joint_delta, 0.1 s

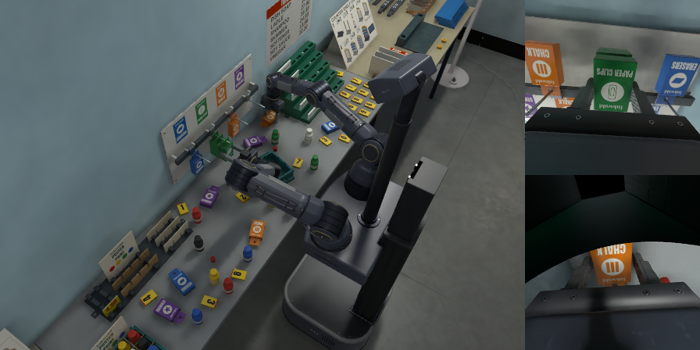R joints 10 74 -28 33 16 71 72, 660 -349 17, 1 14 -99, -100 8 0, 64. L joints 7 64 27 112 5 -86 135, 608 67 185, 100 0 0, 0 100 0, 53. Torso joints 512. Base. Camera -203 1014 1533, 35 -53 -77, -83 -56 0

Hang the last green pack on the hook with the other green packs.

R500500500501500498500500 L501502499490498509500497 B500500500
